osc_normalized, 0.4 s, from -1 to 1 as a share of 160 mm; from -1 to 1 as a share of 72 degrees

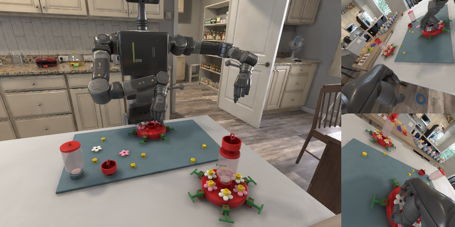R 381 20 61, 0 0 -100, 92 -39 0, 14, tips 17 26 107, 17 66 108, 6 44 68, -10 41 60, -21 40 54. L 412 413 164, 0 -1 -100, -70 71 -1, 16, tips 15 -25 125, 15 -69 125, 6 -43 74, -10 -41 65, -22 -39 60. Base. Camera 1160 -195 462, -87 29 -39, 31 95 2

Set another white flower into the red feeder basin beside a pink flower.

[-0.001, 0.001, -0.014, 0.000, 0.000, 0.000, 0.77, 0.000, 0.000, 0.000, 0.000, 0.000, 0.000, 0.000, 0.000, 0.000, 0.000, 0.000, 0.000, 0.000, 0.000, 0.000, 0.000, 0.000, 0.000, 0.000, 0.000, 0.000, 0.66, 0.000, 0.000, 0.000, 0.000, 0.000, 0.000, 0.000, 0.000, 0.000, 0.000, 0.000, 0.000, 0.000, 0.000, 0.000, 0.000, 0.000, 0.000]
